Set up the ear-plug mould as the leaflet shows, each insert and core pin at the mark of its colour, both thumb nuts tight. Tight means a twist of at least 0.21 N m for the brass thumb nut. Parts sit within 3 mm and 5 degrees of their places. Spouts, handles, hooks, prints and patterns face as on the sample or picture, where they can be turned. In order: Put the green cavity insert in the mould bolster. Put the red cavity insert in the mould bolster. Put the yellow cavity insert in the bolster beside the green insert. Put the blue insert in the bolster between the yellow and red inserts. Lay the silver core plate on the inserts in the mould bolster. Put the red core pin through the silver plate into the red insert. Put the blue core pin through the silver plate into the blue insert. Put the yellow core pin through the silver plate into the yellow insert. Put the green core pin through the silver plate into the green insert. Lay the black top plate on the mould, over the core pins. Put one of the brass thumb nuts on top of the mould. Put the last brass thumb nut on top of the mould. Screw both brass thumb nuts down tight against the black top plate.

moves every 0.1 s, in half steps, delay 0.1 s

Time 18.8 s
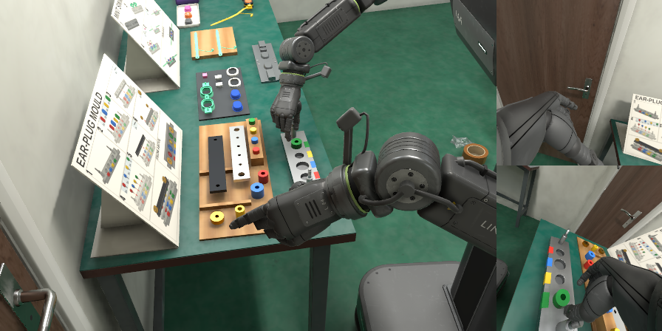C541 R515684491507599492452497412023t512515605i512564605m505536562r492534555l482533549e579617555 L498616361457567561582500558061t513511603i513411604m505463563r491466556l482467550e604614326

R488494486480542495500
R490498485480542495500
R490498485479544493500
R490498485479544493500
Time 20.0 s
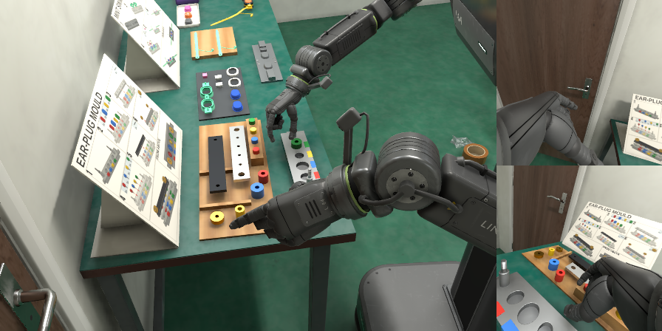C541 R508682482497589455405483474023t512515605i512564605m505536562r492534555l483533550e593630547 L498616361457567561582500558061t513511603i513411604m505463563r491466556l482467550e604614326

R493500485480544495500
R493500485480544495500
R493500485480544495500
R491500483480544495500
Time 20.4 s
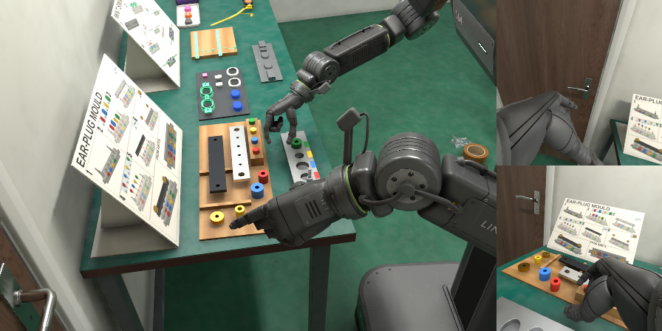C541 R506681478487584447401485500023t512515605i512564605m505536562r492534555l483533550e601640536 L498616361457567561582500558061t513511603i513411604m505463563r491466556l482467550e604614326

R491498483480544495500
R491498483480544495500
R494500483479544493500
R495500482480542495500e531528396
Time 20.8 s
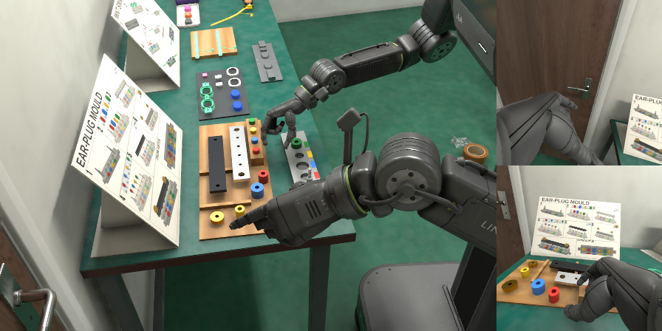C541 R504681475476577442404490527023t512515605i512564605m505536562r492534555l483533550e608647519 L498616361457567561582500558061t513511603i513411604m505463563r491466556l482467550e604614326

R493500482480542495500e524520406
R494500483483538495500e515514420
R496498487486532495500e509508439
R497498492491520497500
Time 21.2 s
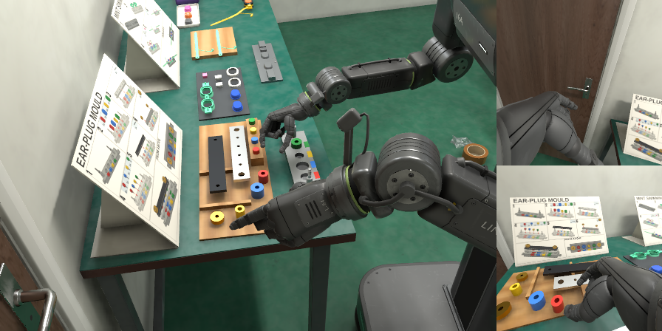C541 R502681472464572440413498549023t512515605i512564605m505536562r492534555l483533550e612650505 L498616360457567561582500558061t513511603i513411604m505463563r491466556l482467550e604614326

hold
R500500500497504500500
hold
hold
